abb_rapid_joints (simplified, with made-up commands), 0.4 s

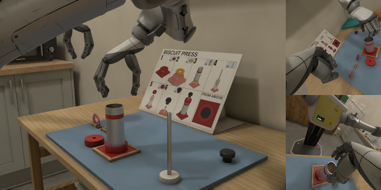R joints 113 42 -112 78 -18 82 68, 546 -22 197, -1 1 -100, -85 53 1, 61, tips 12 12 134, 26 90 136, 6 89 135, -11 87 132. L joints 78 88 -48 127 96 -70 32, 561 276 276, 0 0 -100, -87 50 0, 14, tips 16 -35 134, 25 -66 135, 7 -66 135, -11 -66 131. Torso joints 578. Camera 158 -695 365, 55 80 -23, 82 -57 -2
T_ROB_R: MoveAbsJ [112.7,42.0,-112.0,77.7,-18.2,82.2,67.7], v10, fine, tool0;
T_ROB_R: g_MoveTo 61.1;
T_ROB_R: Set_thumb [12.3,12.5,134.1];
T_ROB_R: Set_index [25.6,90.1,135.6];
T_ROB_R: Set_middle [6.3,89.4,135.4];
T_ROB_R: Set_ring [-11.2,87.1,131.8];
T_ROB_L: MoveAbsJ [77.9,88.3,-47.6,126.5,96.0,-70.0,32.4], v10, fine, tool0;
T_ROB_L: g_MoveTo 14.3;
T_ROB_L: Set_thumb [16.0,-35.1,134.1];
T_ROB_L: Set_index [24.9,-65.5,135.3];
T_ROB_L: Set_middle [6.5,-65.8,135.3];
T_ROB_L: Set_ring [-11.4,-66.1,131.3];
Set_torso [578.2];

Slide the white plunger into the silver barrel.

T_ROB_R: MoveAbsJ [113.8,37.5,-110.2,68.2,-33.3,110.0,30.9], v150, fine, tool0;
T_ROB_R: g_MoveTo 59.0;
T_ROB_R: Set_thumb [12.3,13.2,134.1];
T_ROB_R: Set_index [24.6,88.1,135.6];
T_ROB_R: Set_middle [6.3,89.5,135.4];
T_ROB_R: Set_ring [-11.2,89.0,131.7];
T_ROB_L: MoveAbsJ [77.9,88.3,-47.6,126.6,96.1,-70.1,32.4], v10, fine, tool0;
T_ROB_L: g_MoveTo 14.6;
T_ROB_L: Set_thumb [15.9,-35.3,134.1];
T_ROB_L: Set_middle [6.5,-65.3,135.5];
T_ROB_L: Set_ring [-11.4,-66.7,131.3];
